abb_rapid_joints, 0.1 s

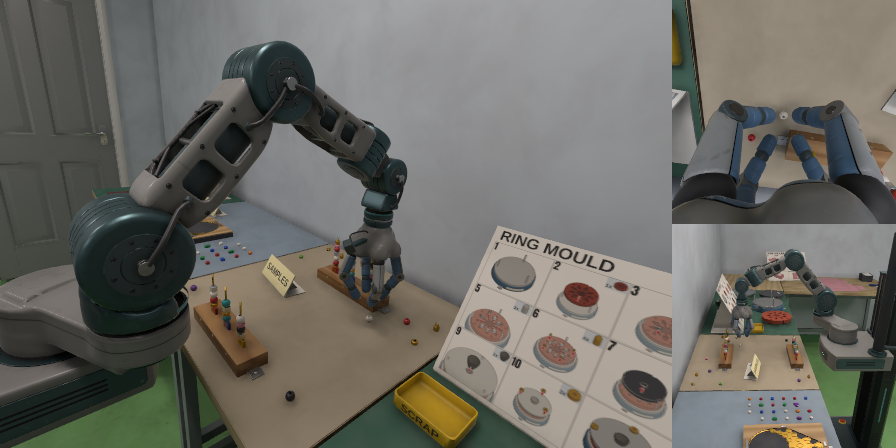R joints 62 -63 35 90 0 56 -55, 568 -144 82, -1 0 -100, 56 83 -1, 37, tips 0 -28 157, 28 0 157, 0 28 157, -28 0 157. Torso joints 572. Base. Camera 80 -560 442, 64 71 -31, 76 -65 7
MoveAbsJ [62.4,-62.8,34.8,90.3,-0.1,55.6,-55.3], vmax, fine, tool0;
g_MoveTo 37.1;
Set_thumb [0.0,-28.1,157.1];
Set_index [27.9,0.0,157.3];
Set_middle [0.0,28.0,157.4];
Set_ring [-27.9,0.0,157.2];
Set_torso [571.9];
Set_base [0.0,0.0,0.0];

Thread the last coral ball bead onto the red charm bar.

MoveAbsJ [57.8,-53.5,42.4,80.2,-0.4,57.5,-53.3], vmax, fine, tool0;
Set_thumb [0.0,-28.1,157.0];
Set_index [28.0,0.0,157.3];
Set_middle [0.0,28.1,157.4];
Set_ring [-28.0,0.0,157.2];
